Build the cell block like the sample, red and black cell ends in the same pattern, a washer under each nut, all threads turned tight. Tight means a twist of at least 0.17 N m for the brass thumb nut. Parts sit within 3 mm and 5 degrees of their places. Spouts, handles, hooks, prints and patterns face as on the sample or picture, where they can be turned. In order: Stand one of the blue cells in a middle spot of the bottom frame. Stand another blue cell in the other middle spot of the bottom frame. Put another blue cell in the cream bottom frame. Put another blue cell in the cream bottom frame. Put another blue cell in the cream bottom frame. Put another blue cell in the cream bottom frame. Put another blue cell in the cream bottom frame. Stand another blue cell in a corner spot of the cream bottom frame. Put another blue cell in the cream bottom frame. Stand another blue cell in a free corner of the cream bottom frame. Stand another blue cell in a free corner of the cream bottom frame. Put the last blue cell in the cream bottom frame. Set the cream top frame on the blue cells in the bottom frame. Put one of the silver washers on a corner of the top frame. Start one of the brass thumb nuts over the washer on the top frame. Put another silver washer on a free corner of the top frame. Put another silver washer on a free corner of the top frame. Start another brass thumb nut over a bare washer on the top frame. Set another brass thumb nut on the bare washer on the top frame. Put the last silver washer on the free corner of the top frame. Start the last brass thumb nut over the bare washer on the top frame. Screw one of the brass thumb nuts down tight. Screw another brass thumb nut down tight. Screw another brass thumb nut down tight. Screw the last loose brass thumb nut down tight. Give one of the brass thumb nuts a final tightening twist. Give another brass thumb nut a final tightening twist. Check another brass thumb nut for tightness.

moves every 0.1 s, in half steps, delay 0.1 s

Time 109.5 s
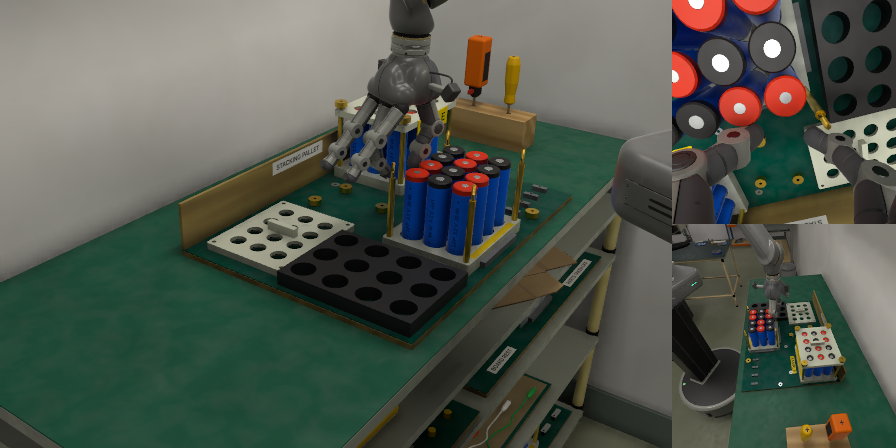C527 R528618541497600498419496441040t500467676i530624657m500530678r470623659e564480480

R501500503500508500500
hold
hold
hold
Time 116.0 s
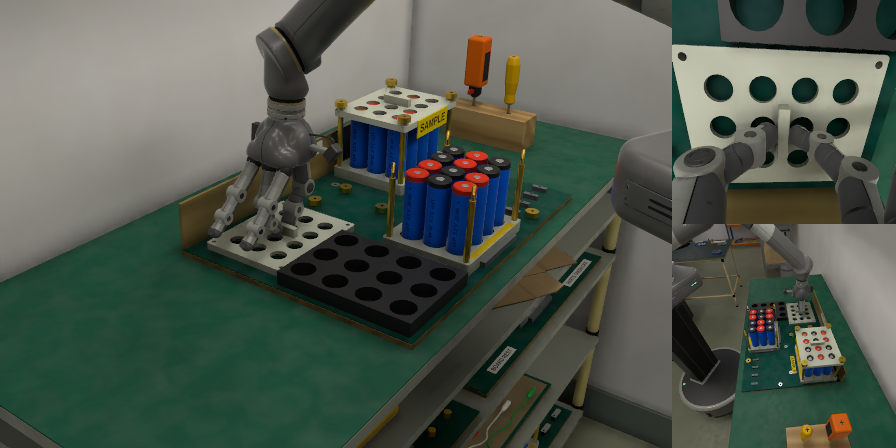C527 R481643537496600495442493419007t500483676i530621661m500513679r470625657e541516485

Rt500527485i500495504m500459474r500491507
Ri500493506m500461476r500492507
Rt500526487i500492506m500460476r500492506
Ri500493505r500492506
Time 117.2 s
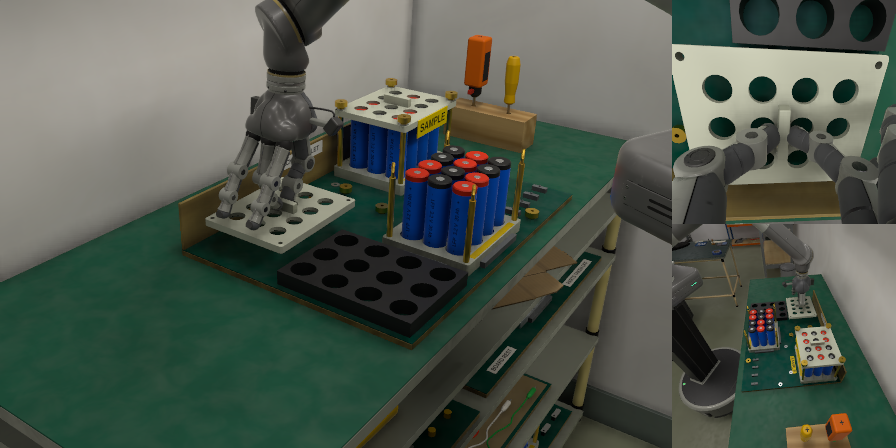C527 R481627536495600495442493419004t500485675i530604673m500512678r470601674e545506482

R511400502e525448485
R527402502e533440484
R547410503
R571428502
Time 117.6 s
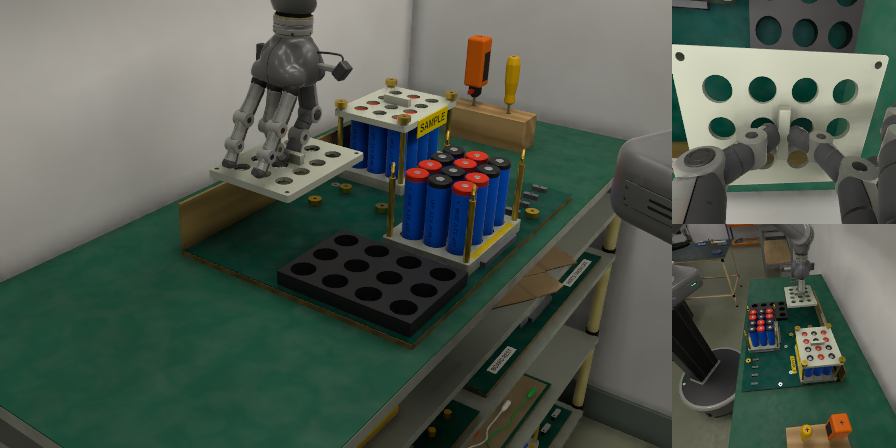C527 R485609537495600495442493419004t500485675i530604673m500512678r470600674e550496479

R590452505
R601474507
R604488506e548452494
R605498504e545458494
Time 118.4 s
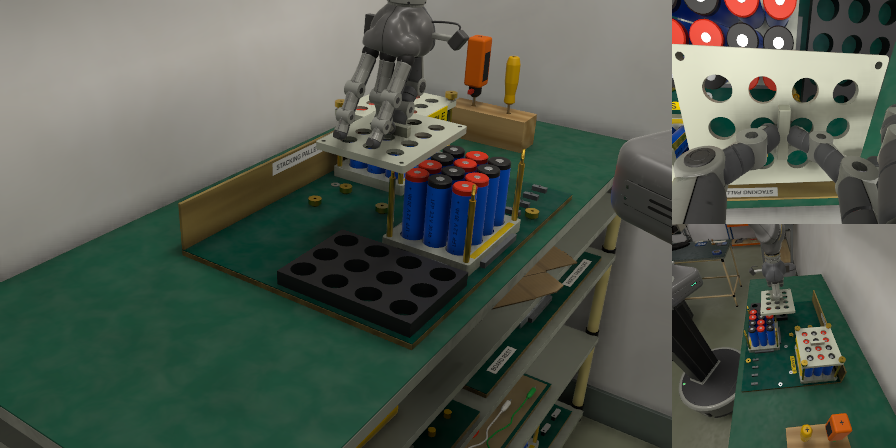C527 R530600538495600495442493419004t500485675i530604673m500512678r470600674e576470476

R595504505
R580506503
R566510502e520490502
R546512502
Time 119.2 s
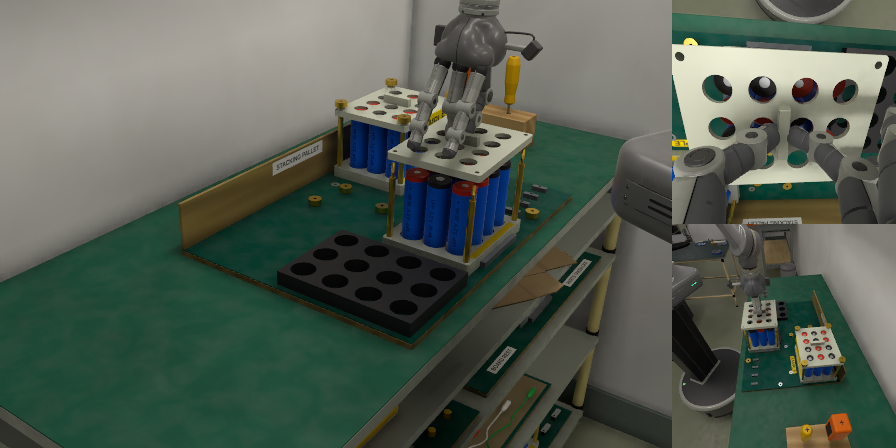C527 R552604539496600495443493418004t500485675i530604673m500512678r470600675e584466479

hold
R502504501499500502500
R501510503496502502500
R501512503496502502500
R500512500
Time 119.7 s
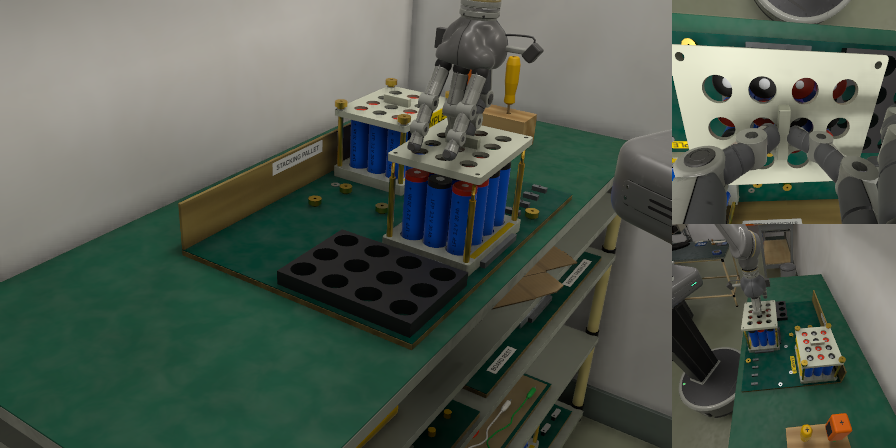C527 R552605540495600493442491419004t500485675i530604673m500512678r470600675e583467481

R501510498
R500508500
hold
R500500500
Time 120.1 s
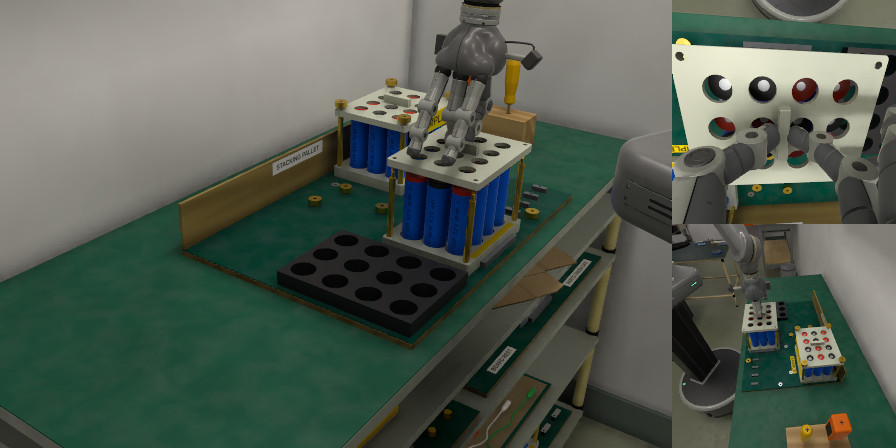C527 R552608540494600493442491419004t500485675i530604673m500512678r470600675e583467482

hold
hold
R500506500
R500512500
R501514498
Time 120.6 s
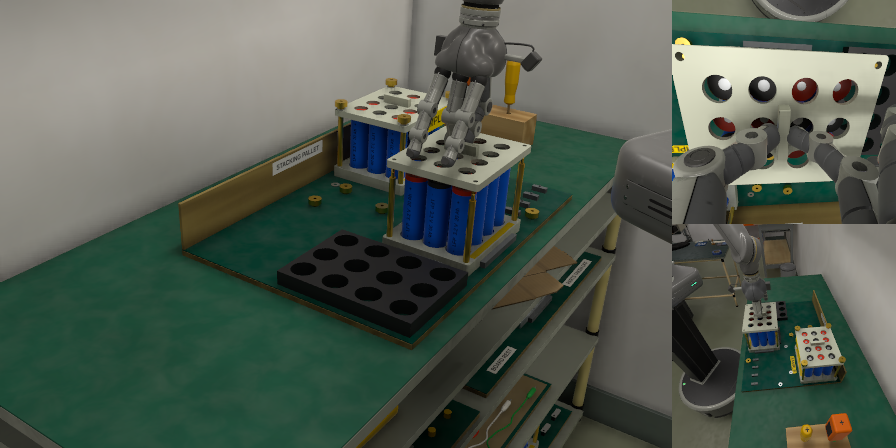C527 R552609540494600493442491419004t500485675i530604673m500512678r470600675e582468482

R500512500
R502506501
hold
hold
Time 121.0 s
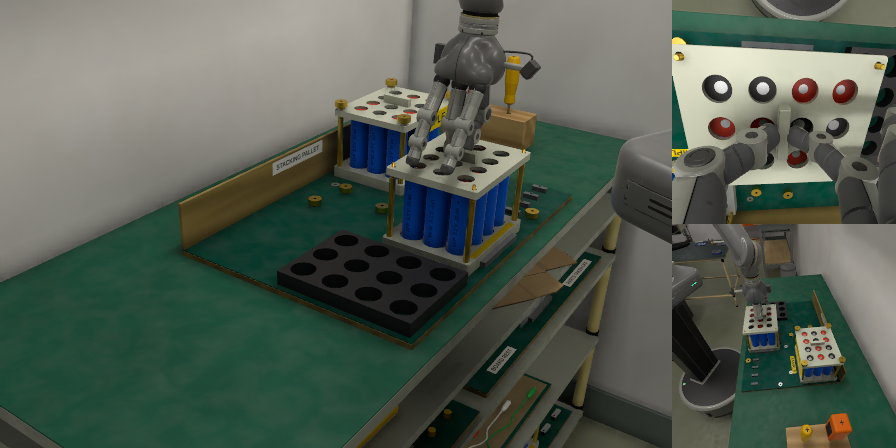C527 R552611540494600493442491419004t500485675i530604673m500512678r470600675e581469483

hold
R500504500
R500508500
R500508500
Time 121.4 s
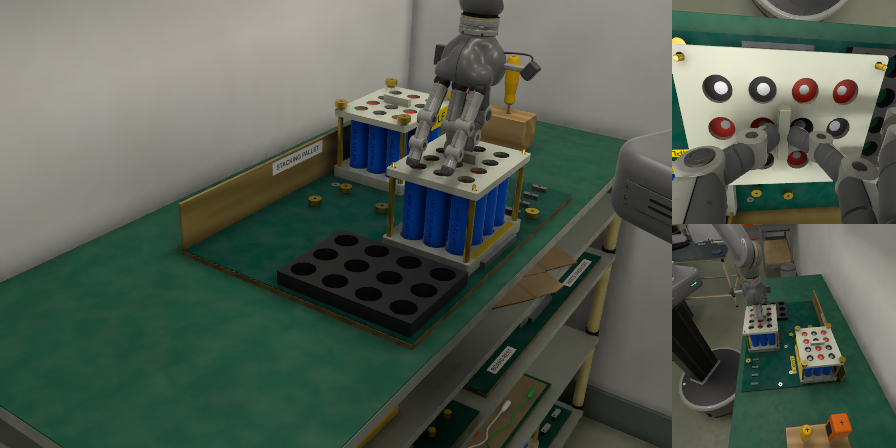C527 R552611540494600493442491419004t500485675i530604673m500512678r470600675e581469483

R500508500
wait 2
Rt500519491i500503498m500468483
R503500499t500507497i500501499m500488495
Rt500499500i500501500m500501500
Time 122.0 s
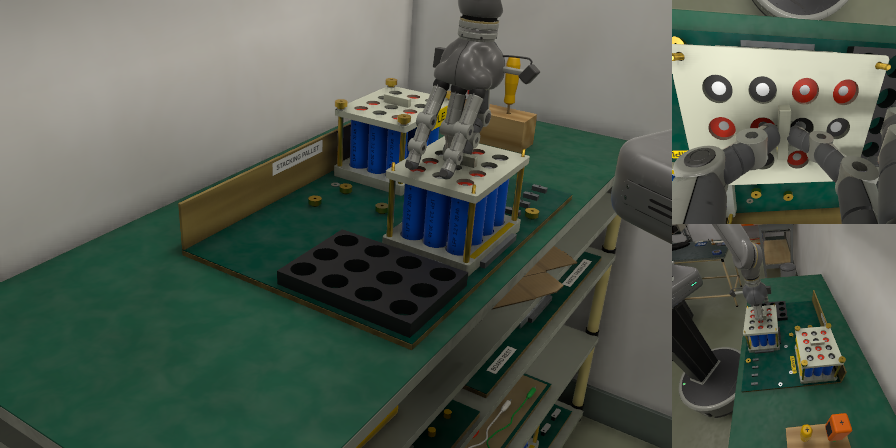C527 R552612540494600493442491419004t500485675i530604673m500512678r470600675e581469484

Rt500498500m500502500
Rt500497500i500502499m500503500
Rt500496500m500503500
Rt500493500i500510493m500506500r500512493
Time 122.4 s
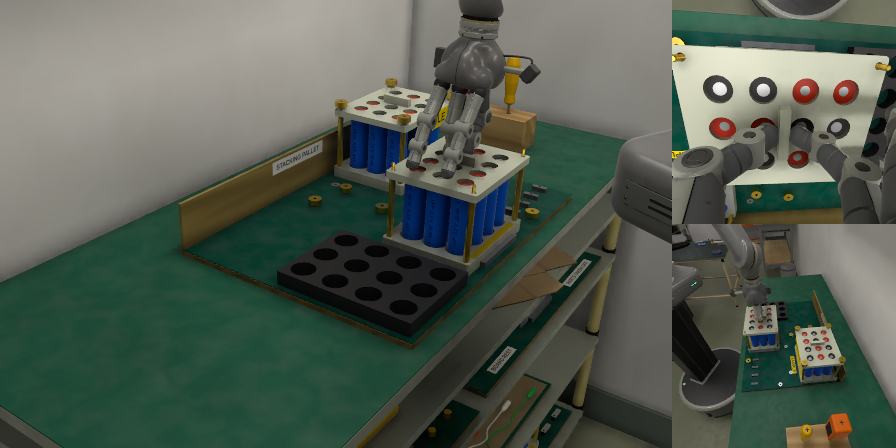C527 R552612540494600493442491419011t500482675i530604673m500516678r470600675e581469484

Rt500496501i500514490r500514491
Ri500512491r500513491
R499492502i500510492r500506495
R500484500i500508493r500514488
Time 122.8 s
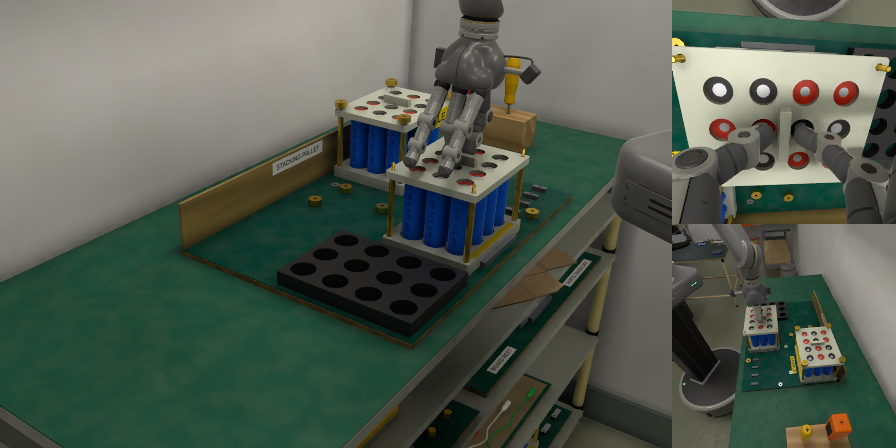C527 R552612540494600493442491419020t500477676i530616664m500521678r470610669e581469484

R500482500i500507494
R500484500
R500490500t500499500
Ri500501499r500509492
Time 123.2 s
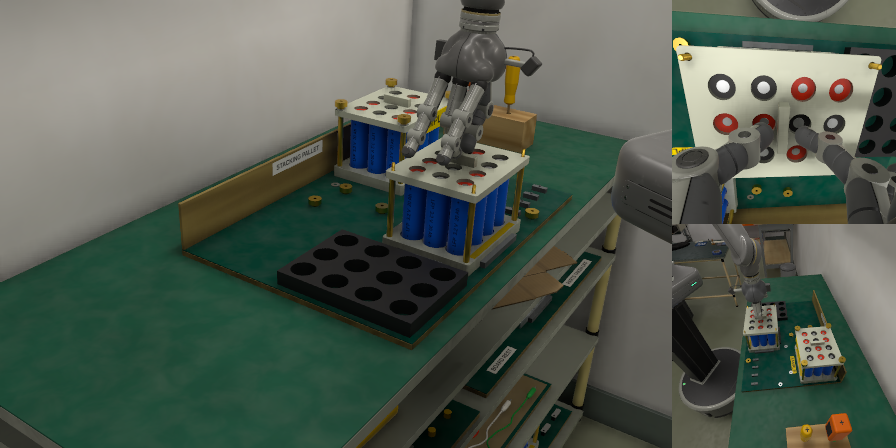C527 R552609540494600493442491419021t500477676i530624658m500521678r470619662e583468482

Ri500501499r500508493
Rr500505496
Rr500502498
Rt500493502m500507502
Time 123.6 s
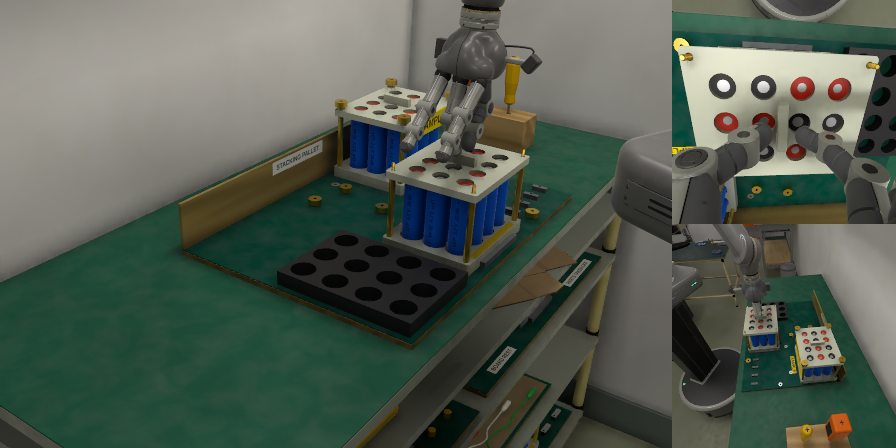C527 R552609540494600493442491419021t500476676i530624657m500521678r470625657e583468482

Rt500473507m500527506
Rt500451505m500551504
Rt500442500m500557499
Rt500451494m500546494
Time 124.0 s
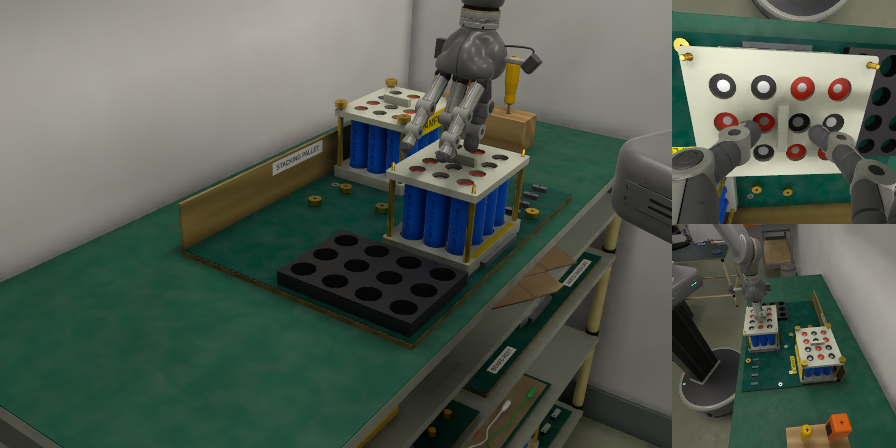C527 R552609540494600493442491419085t500447683i530625657m500555685r470625657e583468482

Rt500470493
Rt500485495
hold
Rt500500499m500498500
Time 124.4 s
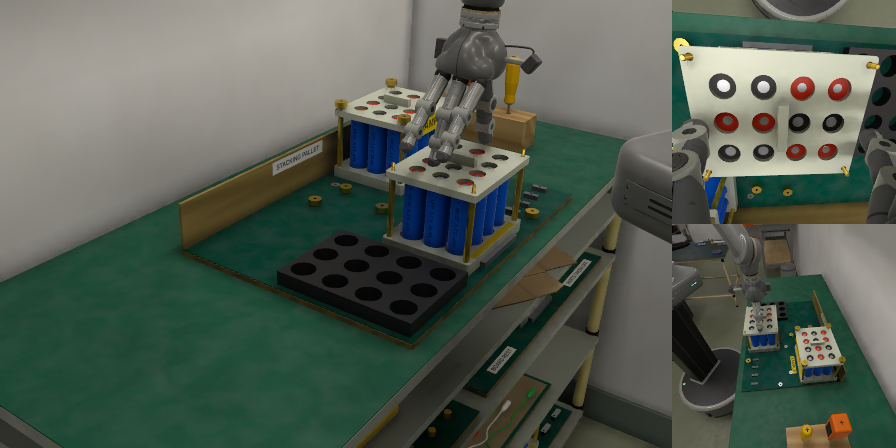C527 R552609540494600493442491419152t500409677i530625657m500590678r470625657e583468482

R499486502t500510499m500489500
R502470504t500511499m500489500e509490485
R509450517500502500500t500509499m500490499
R515436534500504500500t500508499m500490499
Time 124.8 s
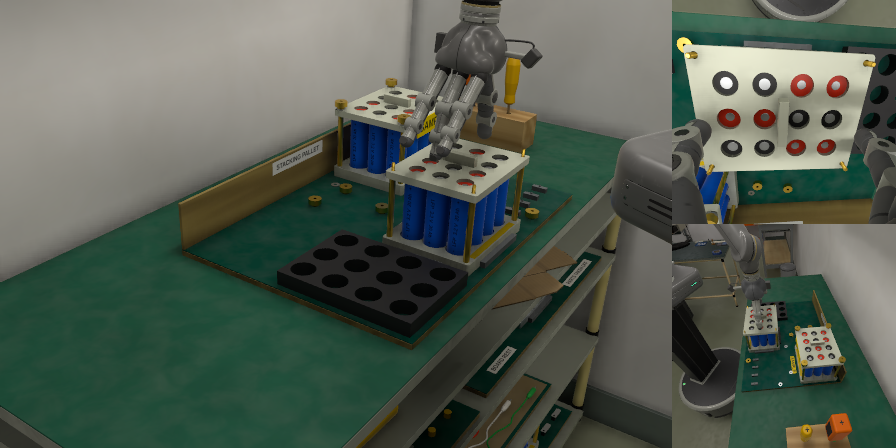C527 R553605540494600493442491419141t500417677i530625657m500581679r470625657e584467481

R523442560501506498500t500507500m500489500
R532458579504510498500t500507500m500488500
R535478590502512497500t500507500m500488500
R536492591502512497500t500507500m500489500e481526544
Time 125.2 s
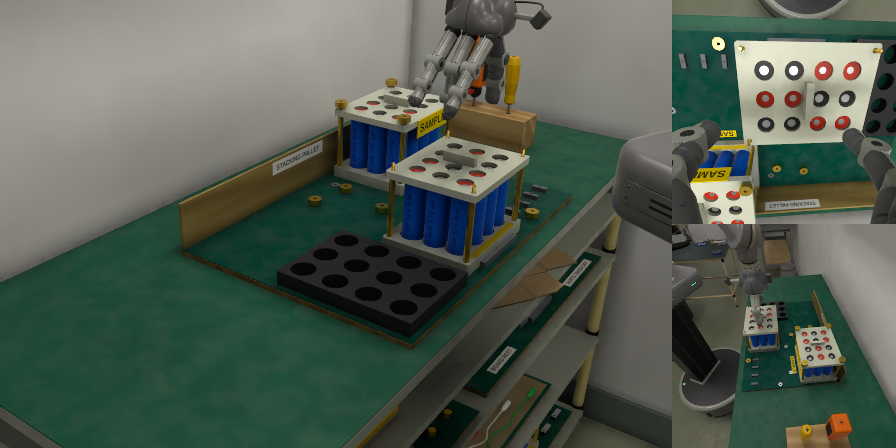C527 R558593555495600495437493422118t500426676i530625657m500567678r470625657e587466484

R537498594504510498500t500507499m500488500e479530548
R537500594504510498500t500508499m500488500
R537500594504512498500t500508499m500488500
R537500594504512498500t500509500m500488494
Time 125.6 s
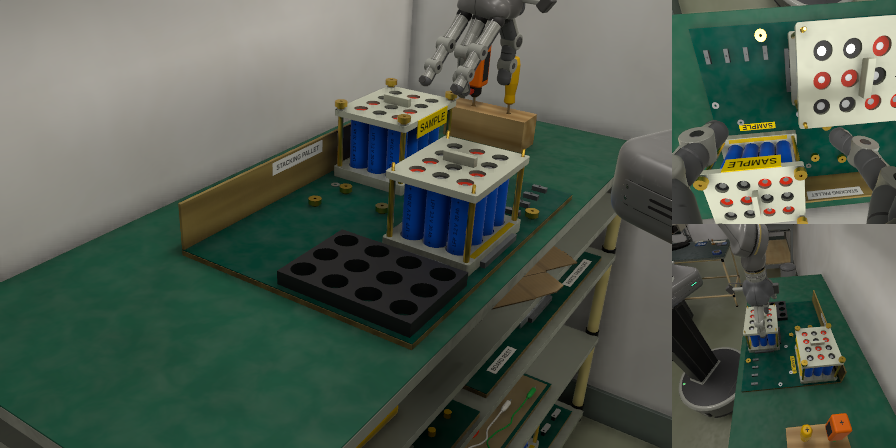C527 R566592575497600496431495428095t500434676i530625657m500553678r470625657e584473496

R538504592504512498500t500509500m500488489
R536512591505512496500t500510500m500487483
R533532585504510498500t500510500m500489487e489554561
R529552576504508498500t500510499m500490492
